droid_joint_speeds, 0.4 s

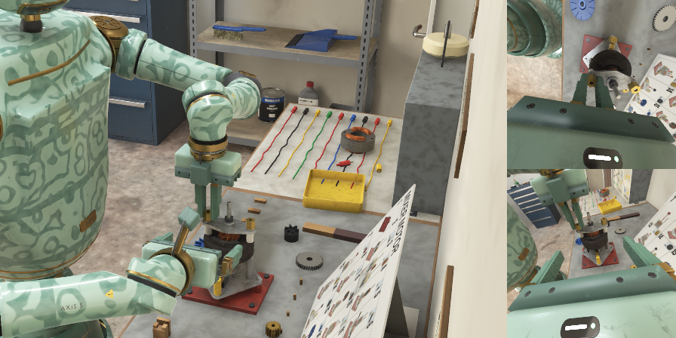R joints 63 60 -67 103 -54 62 -98, 455 -135 192, -4 95 -30, 100 4 0, 110. L joints 81 13 -72 106 129 -137 -130, 408 10 168, 0 0 -100, 100 -1 0, 15. Torso joints 301. Base. Camera 818 -995 823, -27 84 -46, 95 32 2

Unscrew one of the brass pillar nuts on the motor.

[0.01, 0.00, 0.00, 0.00, 0.00, 0.00, 0.01, 0.00, 0.31, 0.07, -0.32, 0.01, -0.12, 0.55, 1.82, 0.91, -0.003, 0.000, 0.000, 0.000]
